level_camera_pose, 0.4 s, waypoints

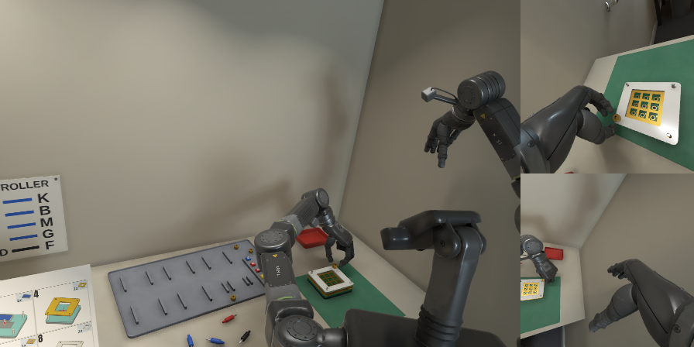R 500 305 945, 0 100 0, 14 0 99, 96, tips 15 -12 123, 21 106 124, 4 106 125, -13 107 122, -28 104 102. L 334 743 1057, 2 100 -1, -94 2 33, 21, tips 15 -29 124, 23 -65 126, 6 -65 125, -10 -40 65, -22 -40 58. Base. Camera 1599, 4 39 92, 99 -10 0
R625576486500600500514500599096t500500500i500500500m500500500r500500500l500500500 L584686514502600499406502533021t500500500i500500500m500500500r500500500l500500500 B500500500

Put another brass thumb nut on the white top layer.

L575682517501600500400501501021i500499500r500500501l500501501
